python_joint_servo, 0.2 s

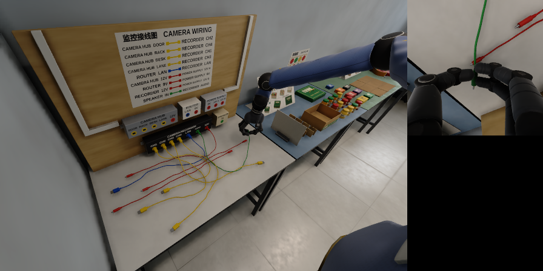R joints 88 68 -118 92 -57 -6 70, 686 -633 76, 7 -4 -100, 72 70 2, 0, tips 0 -13 159, 15 8 160, -15 12 161. Torso joints 877. Base. Camera 288 185 822, 51 -53 -68, -68 -73 6
arm.servo_j([1.532, 1.181, -2.064, 1.605, -0.995, -0.105, 1.214])
arm.gripper.move(0.000)
arm.move_thumb(0.000, -0.013, 0.159)
arm.move_index(0.015, 0.008, 0.160)
arm.move_middle(-0.015, 0.012, 0.161)
torso.move(0.877)
base.move(0.000, 0.000, 0.000)

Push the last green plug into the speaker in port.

arm.servo_j([1.551, 1.107, -2.096, 1.525, -0.970, -0.052, 0.959])
arm.move_thumb(0.000, 0.007, 0.146)
arm.move_index(0.015, -0.008, 0.151)
arm.move_middle(-0.015, -0.005, 0.151)
torso.move(0.878)
